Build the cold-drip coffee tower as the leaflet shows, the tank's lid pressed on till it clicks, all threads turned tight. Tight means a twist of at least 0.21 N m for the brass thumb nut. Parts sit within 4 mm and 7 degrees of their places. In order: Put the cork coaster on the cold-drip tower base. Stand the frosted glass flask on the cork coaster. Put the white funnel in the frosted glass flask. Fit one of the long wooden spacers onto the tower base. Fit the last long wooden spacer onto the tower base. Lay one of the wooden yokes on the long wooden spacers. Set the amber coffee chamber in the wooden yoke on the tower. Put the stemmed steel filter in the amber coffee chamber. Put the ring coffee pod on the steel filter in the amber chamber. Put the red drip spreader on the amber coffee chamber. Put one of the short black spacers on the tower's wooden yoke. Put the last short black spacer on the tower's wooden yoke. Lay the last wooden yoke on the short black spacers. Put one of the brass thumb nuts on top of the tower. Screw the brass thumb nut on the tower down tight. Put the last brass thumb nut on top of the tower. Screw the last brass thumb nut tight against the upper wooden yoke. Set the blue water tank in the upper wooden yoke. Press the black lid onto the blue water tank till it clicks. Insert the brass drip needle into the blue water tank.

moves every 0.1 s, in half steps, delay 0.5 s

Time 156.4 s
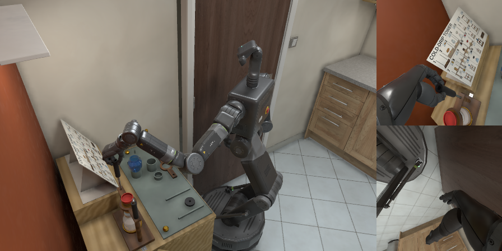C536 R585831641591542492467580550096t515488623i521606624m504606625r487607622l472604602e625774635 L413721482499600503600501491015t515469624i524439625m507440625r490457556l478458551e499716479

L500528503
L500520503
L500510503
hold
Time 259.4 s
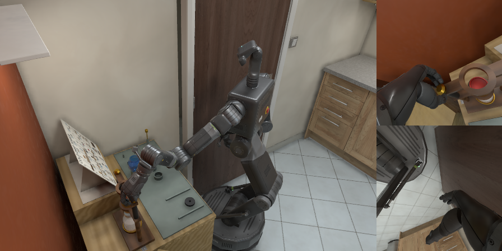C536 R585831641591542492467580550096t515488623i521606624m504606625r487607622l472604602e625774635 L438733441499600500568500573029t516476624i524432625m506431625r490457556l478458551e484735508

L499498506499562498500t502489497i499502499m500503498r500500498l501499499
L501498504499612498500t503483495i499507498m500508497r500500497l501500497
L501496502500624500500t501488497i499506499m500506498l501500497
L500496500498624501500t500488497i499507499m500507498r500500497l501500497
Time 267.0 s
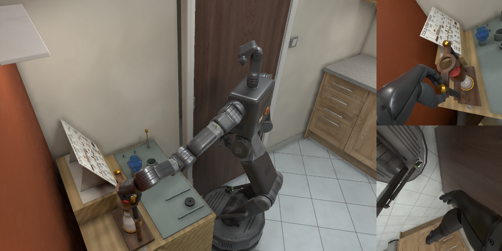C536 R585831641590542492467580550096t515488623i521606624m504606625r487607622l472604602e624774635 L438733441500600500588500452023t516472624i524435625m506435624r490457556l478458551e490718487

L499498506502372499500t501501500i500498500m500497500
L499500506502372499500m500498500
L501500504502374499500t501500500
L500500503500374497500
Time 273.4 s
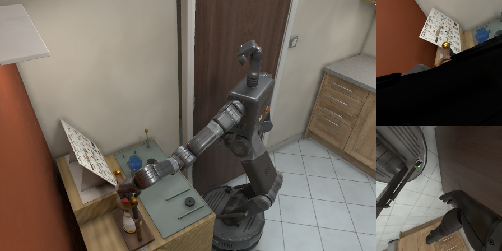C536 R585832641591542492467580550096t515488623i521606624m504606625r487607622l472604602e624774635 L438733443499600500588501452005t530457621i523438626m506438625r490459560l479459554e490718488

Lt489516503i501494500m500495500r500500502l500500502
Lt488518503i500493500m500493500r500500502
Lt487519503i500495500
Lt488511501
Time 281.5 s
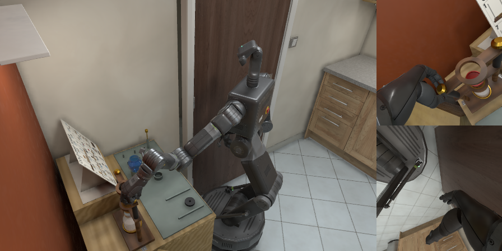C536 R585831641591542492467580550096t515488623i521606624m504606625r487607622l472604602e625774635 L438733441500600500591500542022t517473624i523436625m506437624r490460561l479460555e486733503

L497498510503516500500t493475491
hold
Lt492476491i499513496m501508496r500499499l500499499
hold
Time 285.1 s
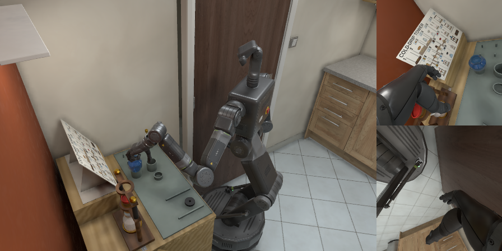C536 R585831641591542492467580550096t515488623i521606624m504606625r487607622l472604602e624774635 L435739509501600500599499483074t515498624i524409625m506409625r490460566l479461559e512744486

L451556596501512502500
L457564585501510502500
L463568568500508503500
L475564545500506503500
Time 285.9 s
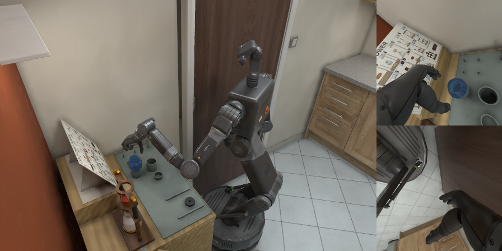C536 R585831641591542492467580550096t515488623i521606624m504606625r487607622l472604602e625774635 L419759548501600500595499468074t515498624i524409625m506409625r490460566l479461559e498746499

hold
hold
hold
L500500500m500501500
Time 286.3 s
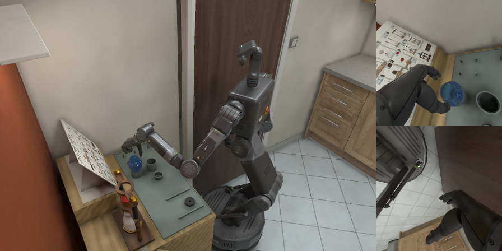C536 R585831641591542492467580550096t515488623i521606624m504606625r487607622l472604602e625774635 L416768552500600500594500465074t515498624i524409625m506409625r490460566l479461559e499749504

L500508500t500498500
L500520500t500493500i500503500m500504500
L500536503t500498500i500502500m500502500
L500546503t500496500i500502500m500502500
L500542503t500488499i500507500m500507499r500500498l500499498
L500530500t500497500i500505500m500504500r500500501l500499500
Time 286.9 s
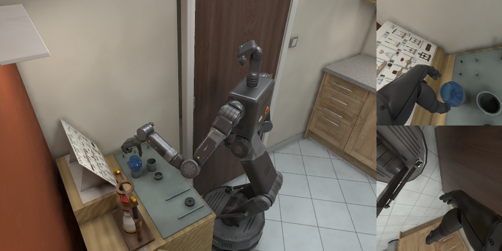C536 R585831641591542492467580550096t515488623i521606624m504606625r487607622l472604602e624774635 L416769552500600500594500465074t515498624i524409625m506409625r490460566l479461559e499750504

L500516503500500500500t500494500i500508500m500508500l500500501
L500508503t500501500i500511500m500511501
Lt500501500i500512500m500512500
Lt500496500i500501500m500500499
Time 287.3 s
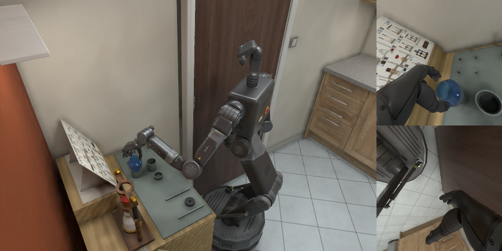C536 R585831641591542492467580550096t515488623i521606624m504606625r487607622l472604602e624774635 L416776552500600500594500465066t515493624i524411625m506412625r490460566l479461559e501752504

Lt501483498i499501499m500501498r500500497l500500498
Lt502472496i499505499m500505498l501500497
L501498502t502473495i499511499m500510498
Lt501474495i499515498m499514497r500500497l501499497
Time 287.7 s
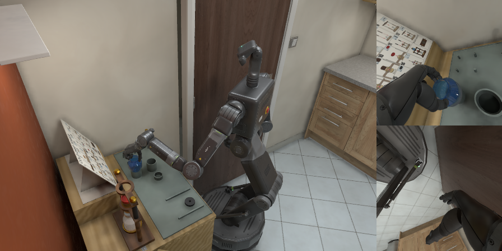C536 R585831641591542492467580550096t515488623i521606624m504606625r487607622l472604602e624774635 L416779552500600500594500465052t515489624i524422626m506423626r490460566l479461560e502753504

hold
Lr499500497l500500498
Lt502474494r499500497l500500498
L500494503
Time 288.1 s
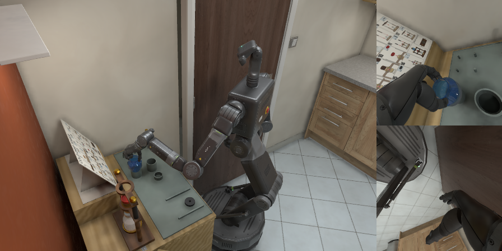C536 R585831641591542492467580550096t515488623i521606624m504606625r487607622l472604602e624774635 L416779552500600500594500465049t516484624i524420625m506421625r491460564l479461558e502753504

L500484503r500499497l500499498
L500470503
L500448503
L501430502r500499498l500499498
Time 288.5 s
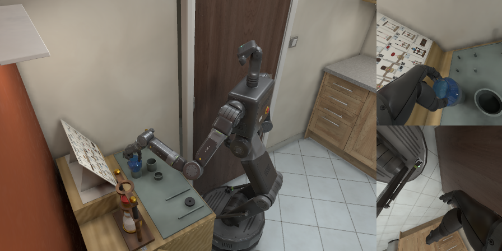C536 R585831641591542492467580550096t515488623i521606624m504606625r487607622l472604602e624774635 L416779552500600500594500465049t515484624i524421626m506421625r490460561l479460555e503753504

L500426500
L500434497
L504442482499496498500r500498499
L510444463500492500500
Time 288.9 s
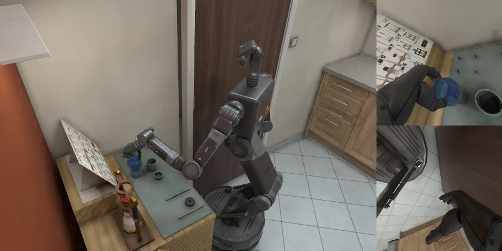C536 R585831641591542492467580550096t515488623i521606624m504606625r487607622l472604602e624774635 L416776552500600500594500465048t515484624i524421626m506421625r490459558l479459553e502752504

L517440438500486500500
L522432421500484500500
L525424411500482500500e514476458
L527424410500482500500
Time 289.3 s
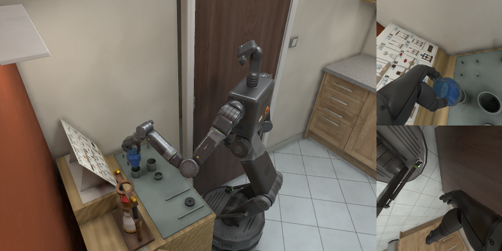C536 R585831641591542492467580550096t515488623i521606624m504606625r487607622l472604602e625774635 L416763551500600500594500466048t515484624i524421626m506421625r490458556l478458551e498748503

L524424409499482498500
L524424409499482498500
L524422409499482498500
L525424408499482498500
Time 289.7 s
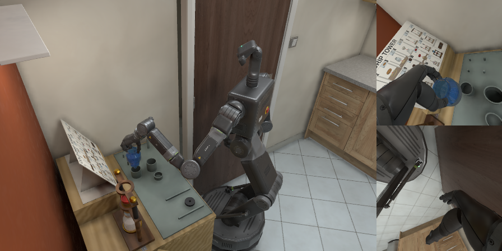C536 R585831641591542492468580550096t515488623i521606624m504606625r487607622l472604602e624774635 L419751538500600500597500474048t515484624i524421626m506421625r490457556l478458551e499744497

L524422407499482498500e511454457
L524424409500482500500e517444448
L524422409498482501500e517440451
L525424411499482498500e515446460
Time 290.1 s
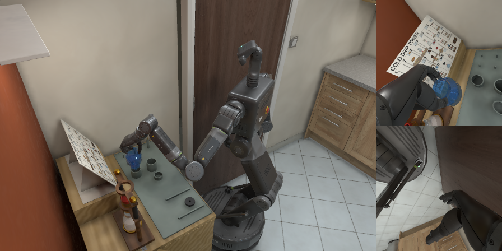C536 R585831641591542492467580550096t515488623i521606624m504606625r487607622l472604602e625774635 L425737520500600501599500487048t515484624i524421626m506422625r490457556l478458551e501739490

L524422409499482498500e510446469
L522422411499482498500e504452478
L522424411498482501500e497456485
L520428414498482501500
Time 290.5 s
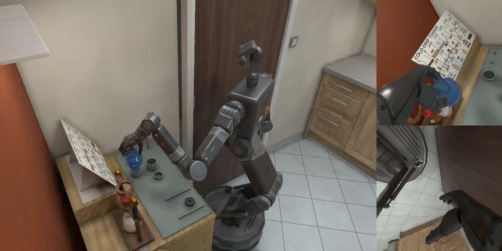C536 R585831641591542492467580550096t515488623i521606624m504606625r487607622l472604602e625774635 L430722501500600501600500499048t515484624i524421626m505422625r490457556l478458551e503731482

L504440423497482500500
L485456434497484500500
L458476444499484498500
L440496454500484500500
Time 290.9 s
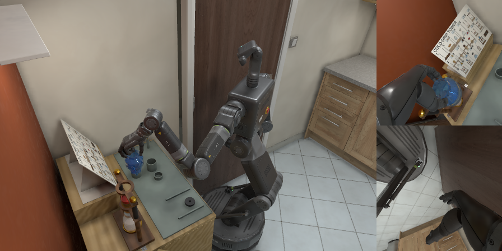C536 R585831641591542492467580550096t515488623i521606624m504606625r487607622l472604602e625774635 L434708483500600501599500511048t515484624i524421626m505422625r490457556l478458551e505720475

L446514470498488501500
L466526483498492501500
L484522494
L494512502
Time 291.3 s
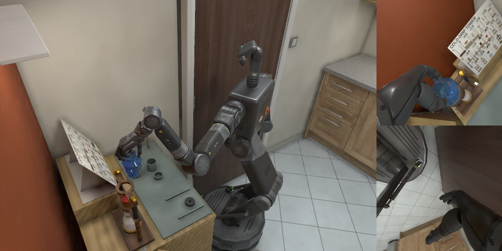C536 R585831641590542492467580550096t515488623i521606624m504606625r487607622l472604602e625775635 L435698468500600500598500522048t515484624i524421626m505422625r490457556l478458551e504712473

hold
hold
hold
L500498503
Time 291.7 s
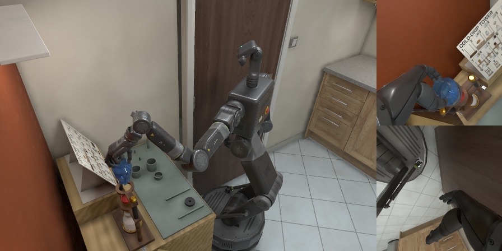C536 R585831641591542492467580550096t515488623i521606624m504606625r487607622l472604602e625775635 L426701461500600501596500529048t515484624i524421626m505422625r490457556l478458551e503706473

hold
L500502503
L501510504498498501500
L501518504
L501522504
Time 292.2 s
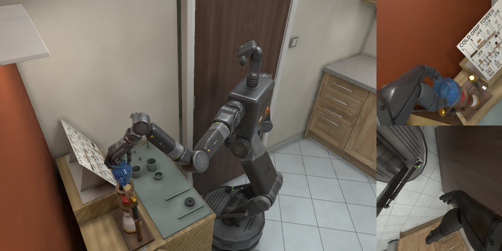C536 R585831641591542492467580550096t515488623i521606624m504606625r487607622l472604602e625775635 L425702462500600500596500529048t515484624i524421626m505422625r490457556l478458551e503708473

L498522504
L498524504
L500522503
L501522504
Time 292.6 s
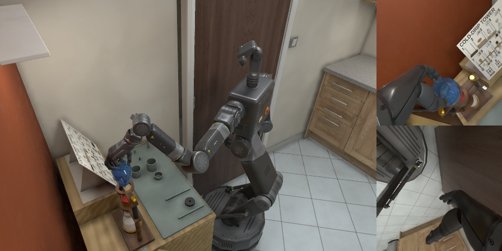C536 R585831641591542492467580550096t515488623i521606624m504606625r487607622l472604602e625775635 L425703461499600500595501530048t515484624i524421626m505422625r490457556l478458551e503709473

L501522504
L500524503t501474494i498515497m501513497
L500524503e509514499
L498520504
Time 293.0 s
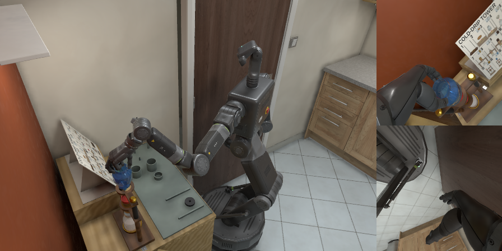C536 R585831641591542492467580550096t515488623i521606624m504606625r487607622l472604602e625775635 L425708461499600500595501530048t515484624i524421626m505422625r490457556l478458551e504713474

L498512504
L500504503
hold
L500500503
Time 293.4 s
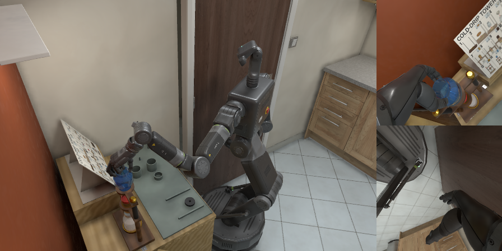C536 R585831641591542492467580550096t515488623i521606624m504606625r487607622l472604602e625775635 L426714461499600500595501530048t515485624i524421625m506422625r490457556l478458551e505717474

hold
Lt502480497i498511499m500510498
Lt501493500i499504500m500503500
L500498503t500501500i500499500m500499500
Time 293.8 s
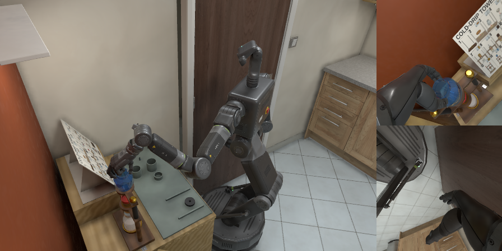C536 R585831641591542492467580550096t515488623i521606624m504606625r487607622l472604602e625774635 L425716462499600500595501530049t514485624i524421625m507422625r490457556l478458551e506719474

Lt500501500i500499500m500499500
L500496503t500501500i500498500m500498500
L500488503t500502500i500498500m500498500
L501476504t500503500i500497500m500496500
L499460506t500509500i500492500m500492500r500502504l500501504
L502454506t500511500i500489500m500489500l500501503
L514462512499504498500i500493500m500492500r500502507l501502506
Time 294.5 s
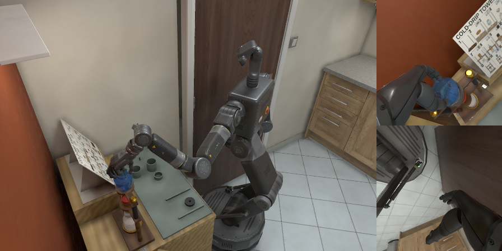C536 R585831641591542492467580550096t515488623i521606624m504606625r487607622l472604602e625775635 L425716461500600500595501530052t515487624i523419625m507420625r490457556l478458551e506719474

L531476522499508498500r500500504l500501503
L557488538500512500500t500501500r500500502l500500503
L576494551500514500500r500500502l500500502
L589498559502516499500e524546503
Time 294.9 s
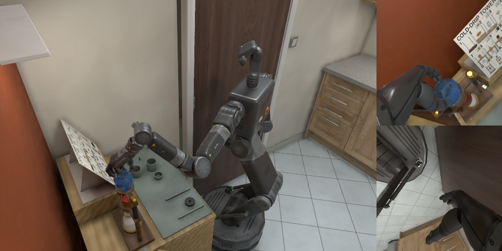C536 R585831641591542492467580550096t515488623i521606624m504606625r487607622l472604602e625775635 L425712461499600500595501530061t515491625i523415626m507415625r490457556l478459552e505716474

L592502560502516499500r500500502e547532486
L584520553500516497500r500500502l501500501e562532480
L577542546500516497500e568544486
L564570538500514497500r500501501e581558494
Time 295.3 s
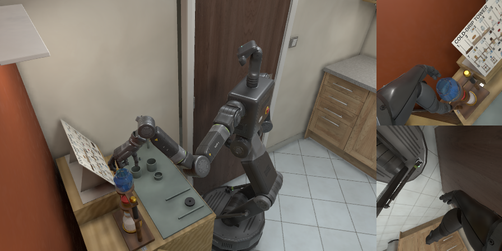C536 R585831641591542492467580550096t515488623i521606624m504606625r487607622l472604602e625775635 L431707465500600499597501526077t515499625i524408626m507408625r490459563l478460557e505716474

L558590533502512499500e604560494
L556602531502512499500e624554495
L557604528502512499500e637540496
L559602527500512500500e635534507
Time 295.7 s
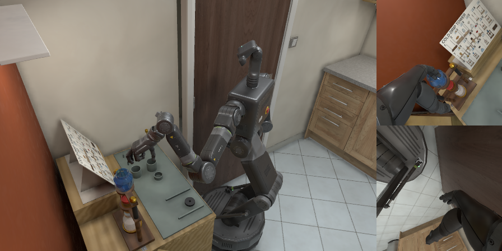C536 R585831641591542492467580550096t515488623i521606624m504606625r487607622l472604602e625774635 L448708476499600499599501516076t514499625i523408626m507408625r490459565l478461559e513725473

L559602527500512500500e622544526
L558602530500514500500
L555602529502514499500
L555602529502512499500
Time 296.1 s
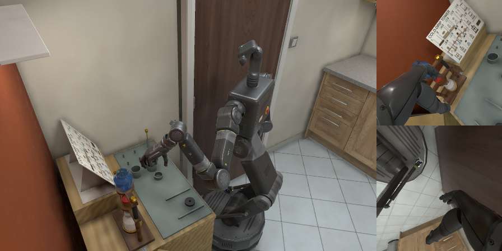C536 R585831641591542492467580550096t515488623i521606624m504606625r487607622l472604602e624774635 L460724482500600500600500507076t514499625i524408626m507407625r490460566l479460559e532735472

L557602528500512500500
L557602528500512500500
L557600528500512500500
L557602528500512500500
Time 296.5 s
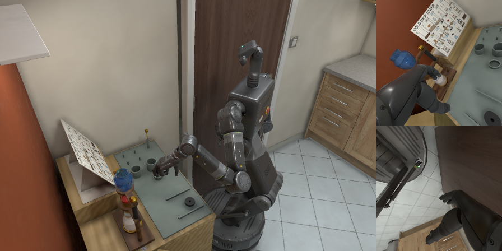C536 R585831641590542492467580550096t515488623i521606624m504606625r487607622l472604602e624774635 L472744487499600500600501498076t514499625i524408626m507408625r490460566l479460559e556744476

L557602528500512500500
L552598524499512498500
L545592522500510500500e558490554
L532576517500508500500e545480525
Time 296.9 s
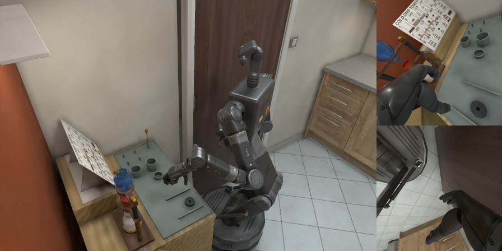C536 R585831641591542492467580550096t515488623i521606624m504606625r487607622l472604602e624775635 L483765492500600500599500490076t514499625i523408626m507408625r490460566l479460559e575753490

L520560510e530482511
L506534505
L501516502
L498502501500502500500
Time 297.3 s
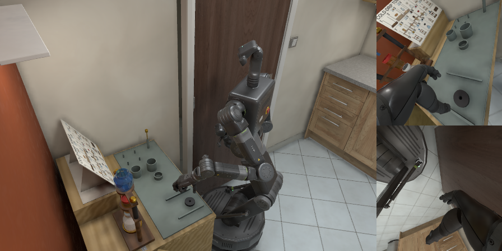C536 R585831641590542492467580550096t515488623i521606624m504606625r487607622l472604602e624775635 L494785497500600500598500482076t514499625i523408626m507407625r490460566l479460559e590755505

hold
hold
L498508504t501499500i500501500m500502500
L498518504t501496500i500504500m500505500e503494493
